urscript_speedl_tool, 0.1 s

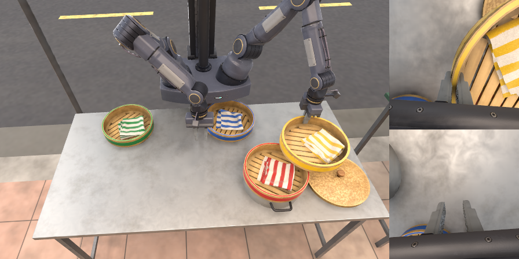R 8 866 702, 5 99 -16, -100 6 6, 28. L 474 865 792, 0 100 0, -1 0 -100, 6. Base. Camera 1796, -2 76 65, 100 2 0

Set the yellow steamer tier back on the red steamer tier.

speedl(in_tool([-0.038, 0.161, -0.016, -0.06, -0.03, 0.34]), a=5) # right
rq_move(189) # right
speedl(in_tool([-0.100, 0.049, 0.009, 0.00, 0.00, 0.00]), a=5) # left
rq_move(254) # left
set_base([0.000, 0.000, 0.00])
